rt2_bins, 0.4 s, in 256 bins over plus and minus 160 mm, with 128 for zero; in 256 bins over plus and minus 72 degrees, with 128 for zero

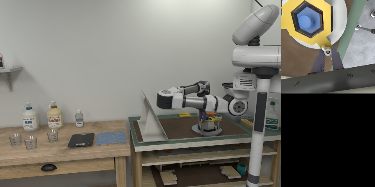R 451 -178 940, 0 0 -100, -90 44 0, 17. Base. Camera 89 1214 1416, 50 -84 -21, -86 -51 -3

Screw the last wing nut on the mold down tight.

0 128 128 128 128 128 128 141 128 128 128
